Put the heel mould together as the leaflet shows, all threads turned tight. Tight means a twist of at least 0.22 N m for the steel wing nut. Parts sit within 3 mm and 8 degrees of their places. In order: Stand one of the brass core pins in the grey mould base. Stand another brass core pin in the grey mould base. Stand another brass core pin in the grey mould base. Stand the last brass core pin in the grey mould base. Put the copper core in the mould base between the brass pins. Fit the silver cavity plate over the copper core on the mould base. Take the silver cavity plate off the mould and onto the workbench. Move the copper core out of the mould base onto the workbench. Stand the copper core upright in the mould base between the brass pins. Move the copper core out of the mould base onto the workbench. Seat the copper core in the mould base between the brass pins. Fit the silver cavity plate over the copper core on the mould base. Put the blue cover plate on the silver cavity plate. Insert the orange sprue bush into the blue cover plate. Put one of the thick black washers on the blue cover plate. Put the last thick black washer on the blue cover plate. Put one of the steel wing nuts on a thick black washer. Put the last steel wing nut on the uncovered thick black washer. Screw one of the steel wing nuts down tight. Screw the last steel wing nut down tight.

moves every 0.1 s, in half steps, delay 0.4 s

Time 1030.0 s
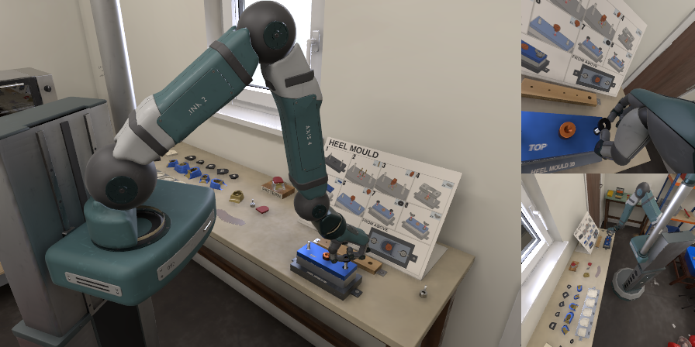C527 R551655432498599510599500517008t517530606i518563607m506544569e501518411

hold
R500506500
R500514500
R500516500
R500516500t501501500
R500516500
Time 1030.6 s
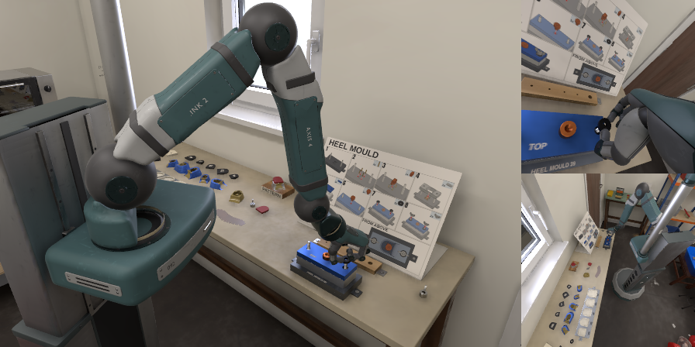C527 R551656432498599510599500517008t517530606i518562607m506544569e501519411

R500514500
R500510500i500499500
Rt500499500i500501500
Rt499496501i499503500
Rt499494501i500505500
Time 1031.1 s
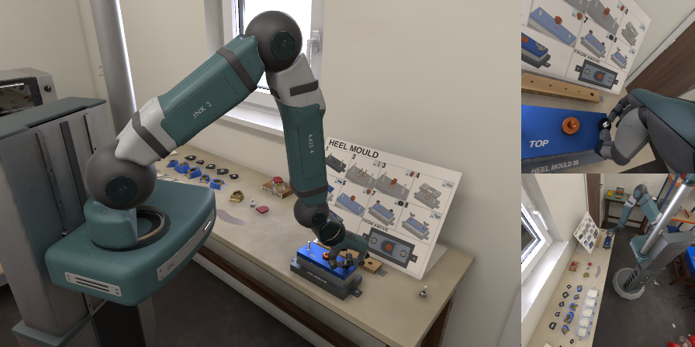C527 R551659432498599510599500517008t517530606i518563607m506544569e504522412

Rt499492500i499508500m500500503
R500500498t499495499i499506500m500500504
Rm500500504
Rm500500503
hold
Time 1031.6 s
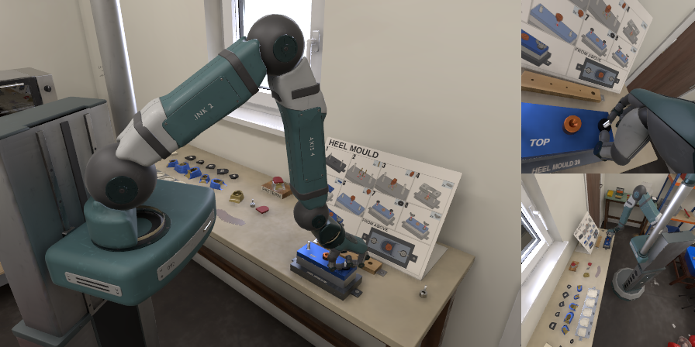C527 R551661432498599510599500517011t517528607i518565607m506544569e505523412

hold
R500482500
R500464500
R498448500
R500436500
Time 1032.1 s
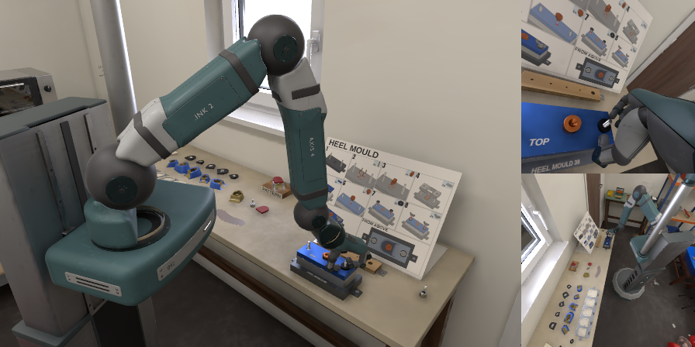C527 R551661432498599510599500517020t516522606i517572608m506543574e505523412

R500426500
R500420500
R500432498
R500454498
R500476500
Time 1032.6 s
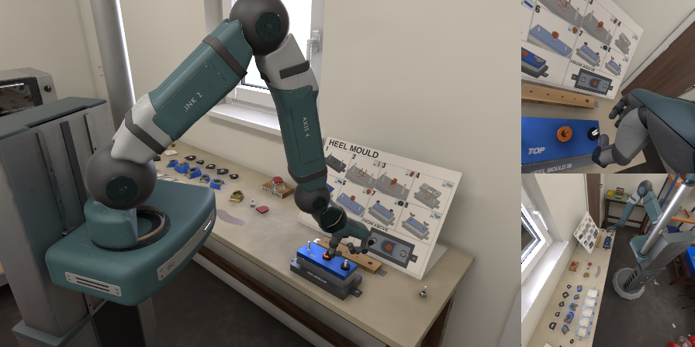C527 R551648432498599510599500517020t516522606i517572608m506543574e498514410

hold
hold
hold
B499500502
B495500510
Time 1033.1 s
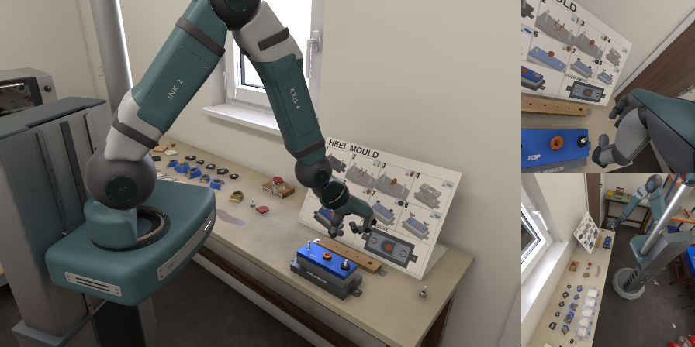C527 R551635432498599510599500517020t516522606i517572608m506543574e487504406

B489500521
R498498502 B484500533
B479499544
R500500502 B474499553
B470498561
B466498569
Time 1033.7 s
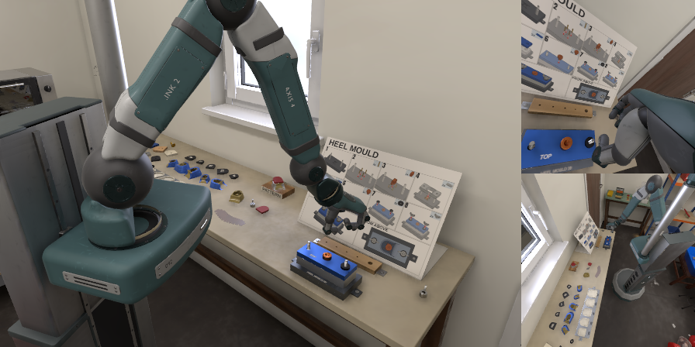C527 R548635436498599510598500519020t516522606i517572608m506543574e484504409

R498498500 B463497574
B461497579
B460496581
B458496582
R498500500 B458496580
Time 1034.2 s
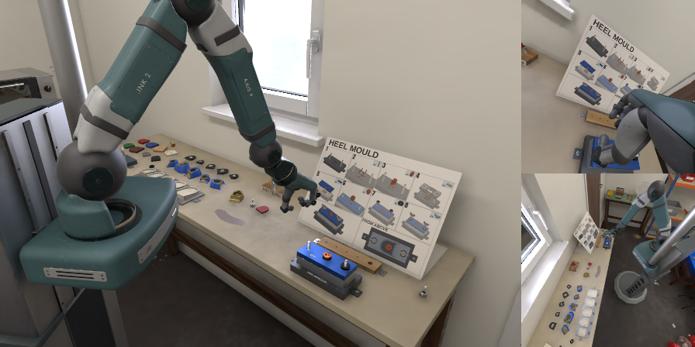C527 R520635467496599510591500540020t516522606i517572608m506543574e467504424

B459496578
B461496575
B463496569
B466497563
B470497555
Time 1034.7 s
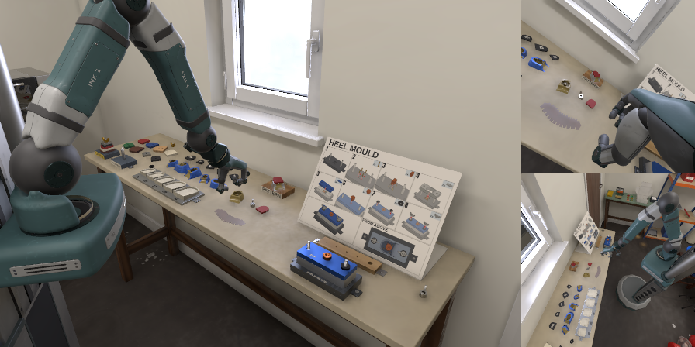C527 R477635495493599508577500564020t516522606i517572608m506543574e435504441

R502500498 B474498547
B478498538
R502500500 B484498529
R502500500 B489498520
B495499510
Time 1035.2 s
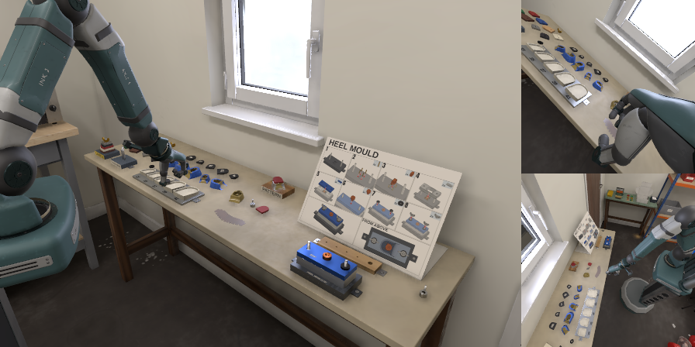C527 R427635511491599506556500583020t516522606i517572608m506543574e404504447

R502500500 B501499507
R502500500 B510499516
B520499532
R500502502 B529500549
B536501563
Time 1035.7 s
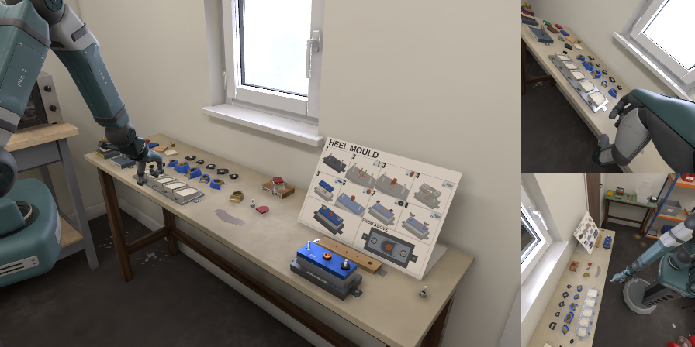C527 R412635512491599505549500587020t516522606i517572608m506543574e391504446

B542502571
R500500502 B546503576
R500500502 B549503580
B549504580
B548504579
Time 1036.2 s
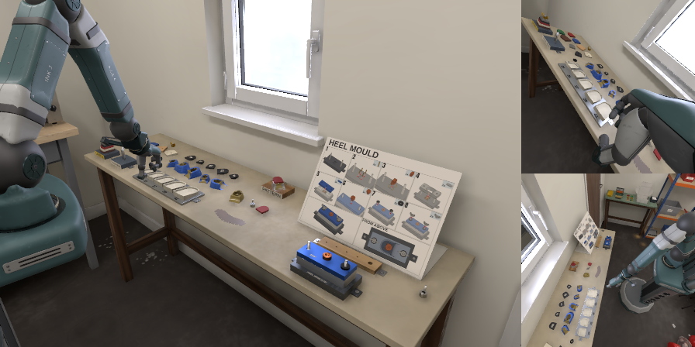C527 R408635523490599504539500592020t516522606i517572608m506543574e395504456

B545504572
B540503562
B532503551
R500498498 B524502538
B515502523
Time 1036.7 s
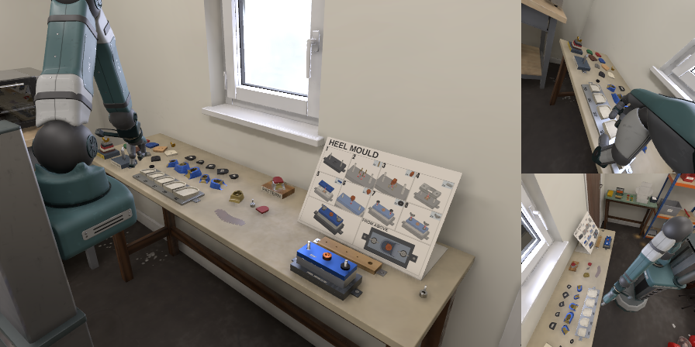C527 R389635549489599501510500600020t516522606i517572608m506543574e397504479

hold
R502500498
hold
hold
hold
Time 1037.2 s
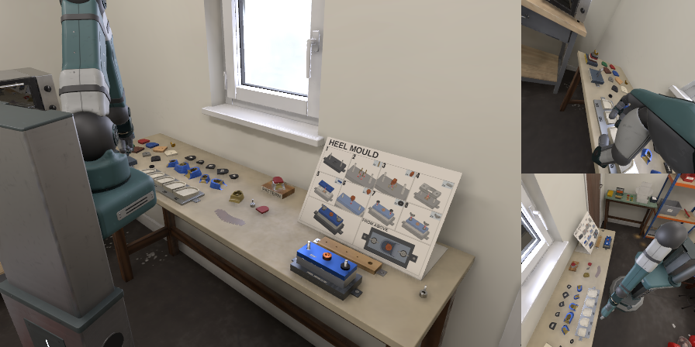C527 R377635559490599499495500600020t516522606i517572608m506543574e395504492

hold
hold
R500502500 B500500500
R500512500e500512500
R500526500e500528498
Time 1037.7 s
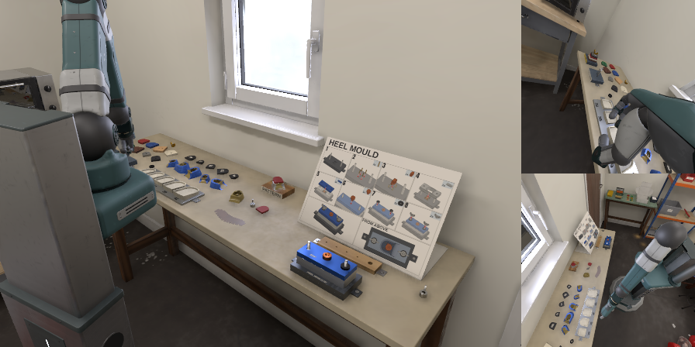C527 R377635559490599499495500600020t516522606i517572608m506543574e395504492

R500540500e500540500
R500548500e499546506
R500550500e499546508
R502542500e500542502
R502528500e503534490
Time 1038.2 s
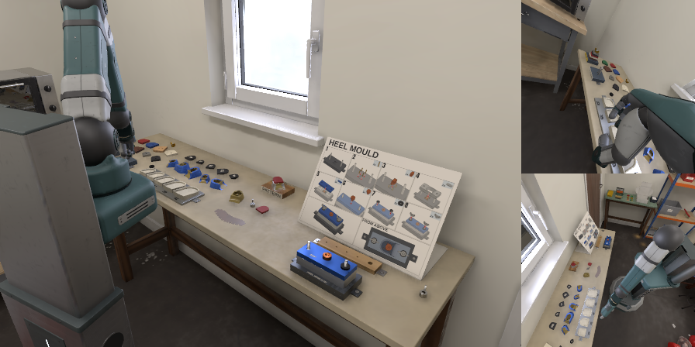C527 R377639559490599499495500600020t516522606i517572608m506543574e395507493

R500512498
hold
hold
hold
hold
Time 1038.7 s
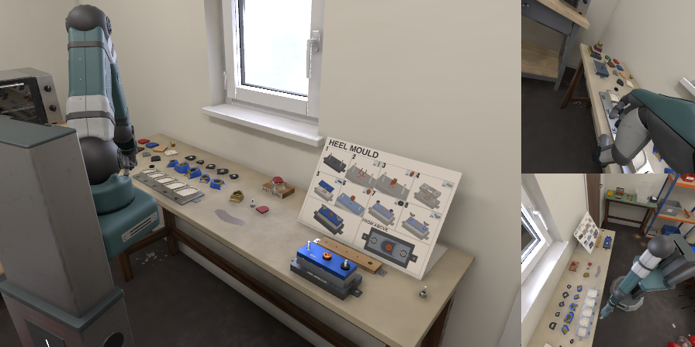C527 R377650559490599499496500600020t516522606i517572608m506543574e395519493

R501506524500502500500
R501514548500504502500
R500522570500506502500
R500524587500506502500
R500522593502506502500
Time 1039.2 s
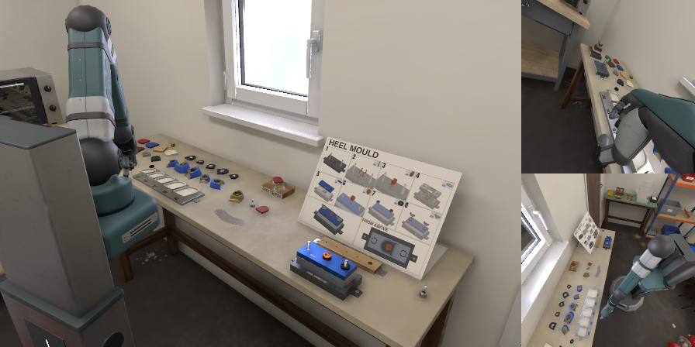C527 R377650559490599500496500600020t516522606i517572608m506543574e395519493

R499522595502506502500
R501518597502506502500
R501516597502506502500
R501516595502506504500
R501520595502506504500
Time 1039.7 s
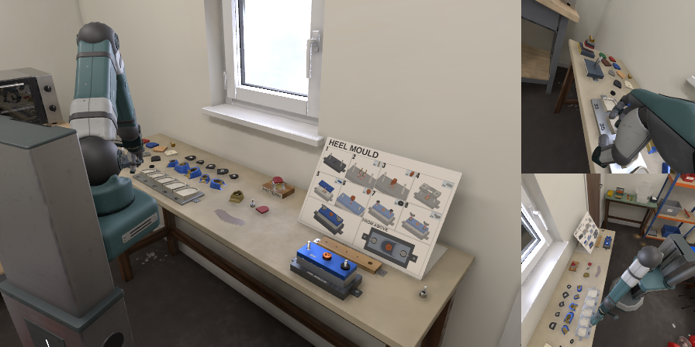C527 R377656581488599500501500600020t516522606i517572608m506543574e394529504

R501524595502506502500
R502530593502506502500
R500536591502506502500
R501538585502504502500
R501532566502504502500
